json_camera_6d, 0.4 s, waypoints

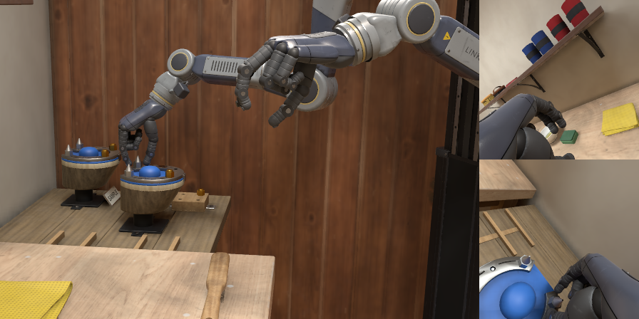R -230 1 1531, -2 97 24, -97 4 -25, 13, tips 15 28 125, 16 66 126, 7 44 73, -10 40 66, -22 39 59. L 29 -69 907, -50 86 7, 81 44 40, 36, tips 15 -21 125, 24 -72 125, 6 -72 125, -10 -40 66, -21 -39 59. Base. Camera 501, 2 -97 -23
{"right": {"position": [-0.230, 0.001, 1.531], "rotation": [0.254, 0.236, -0.938, -0.967, 0.044, -0.251], "gripper": 0.013, "thumb": [0.015, 0.028, 0.125], "index": [0.016, 0.066, 0.126], "middle": [0.007, 0.044, 0.073], "ring": [-0.010, 0.040, 0.066], "little": [-0.022, 0.039, 0.059]}, "left": {"position": [0.029, -0.069, 0.907], "rotation": [-0.318, -0.253, 0.914, 0.806, 0.436, 0.401], "gripper": 0.036, "thumb": [0.015, -0.021, 0.125], "index": [0.024, -0.072, 0.125], "middle": [0.006, -0.072, 0.125], "ring": [-0.010, -0.040, 0.066], "little": [-0.021, -0.039, 0.059]}, "base": [0.000, 0.000, 0.000]}

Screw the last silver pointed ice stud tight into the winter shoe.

{"right": {"position": [-0.231, 0.001, 1.533], "rotation": [0.887, 0.128, -0.444, -0.462, 0.199, -0.864], "gripper": 0.012, "thumb": [0.015, 0.027, 0.125], "index": [0.015, 0.066, 0.126], "middle": [0.007, 0.043, 0.074], "ring": [-0.010, 0.040, 0.065], "little": [-0.022, 0.039, 0.059]}, "left": {"position": [0.028, -0.068, 0.907], "rotation": [-0.318, -0.253, 0.914, 0.806, 0.435, 0.401], "gripper": 0.036, "thumb": [0.015, -0.021, 0.125], "index": [0.024, -0.072, 0.125], "middle": [0.006, -0.072, 0.125], "ring": [-0.010, -0.040, 0.065], "little": [-0.021, -0.039, 0.059]}, "base": [0.000, 0.000, 0.000]}
